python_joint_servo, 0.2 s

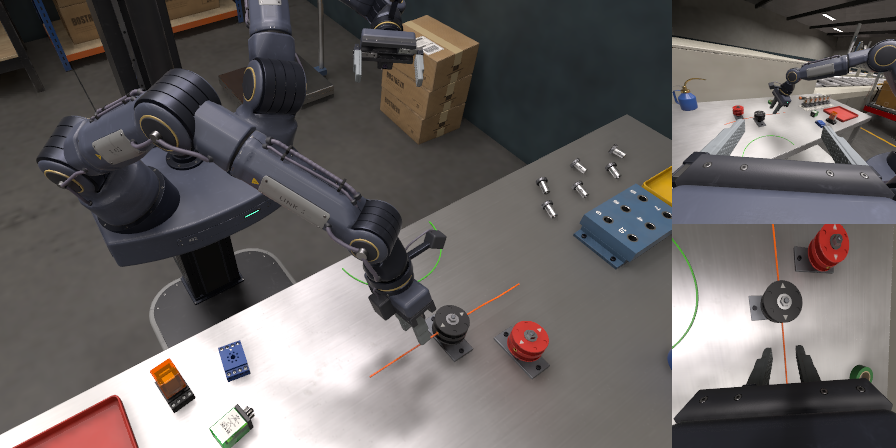R joints -38 68 -14 56 -6 45 123, 622 143 928, 33 20 -92, 94 -2 34, 33. L joints -9 -42 -70 124 33 73 68, 232 370 1120, 81 -57 -13, -57 -82 6, 110. Torso joints 515. Camera 894 -198 1657, -55 37 -75, 55 83 0
right.servo_j([-0.663, 1.182, -0.238, 0.977, -0.106, 0.778, 2.155])
right.gripper.move(0.033)
left.servo_j([-0.150, -0.741, -1.225, 2.160, 0.584, 1.274, 1.195])
left.gripper.move(0.110)
torso.move(0.515)

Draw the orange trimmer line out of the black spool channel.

right.servo_j([-0.647, 1.233, -0.237, 0.949, -0.103, 0.744, 2.151])
right.gripper.move(0.022)
